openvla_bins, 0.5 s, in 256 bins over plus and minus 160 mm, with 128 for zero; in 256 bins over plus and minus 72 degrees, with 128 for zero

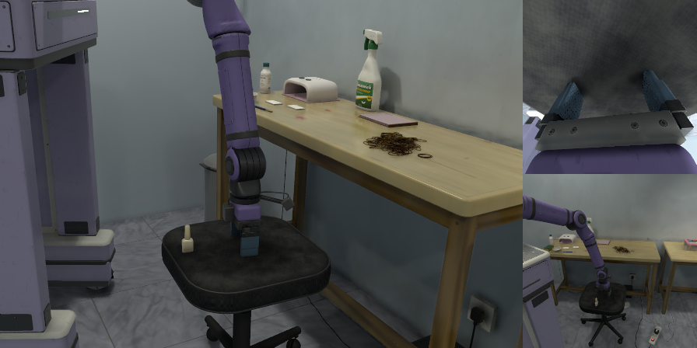R -41 155 1211, -3 95 32, 27 32 -91, 93. Camera 952, 4 -95 -32

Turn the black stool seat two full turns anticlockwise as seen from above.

128 128 128 129 81 112 254
